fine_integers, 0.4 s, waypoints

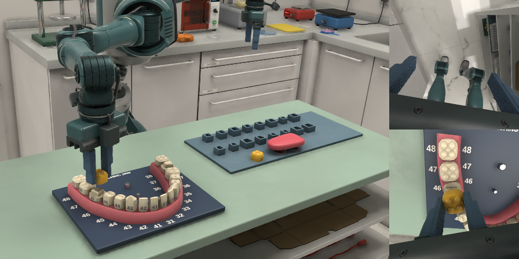R -44 -784 93, 0 0 -100, 70 72 0, 29. L 454 112 159, 0 0 -100, 0 -100 0, 110. Base. Camera 28 -1645 560, 12 91 -39, 99 -11 5
-4443,-78445,9312,-11797,-29108,-52,2851,45380,11217,15934,31414,11,9,11000,0,0,0

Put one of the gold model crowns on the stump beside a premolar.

-4571,-78583,6919,-11887,-29018,-172,6,45357,11214,15940,31414,7,11,11000,3,-1,0
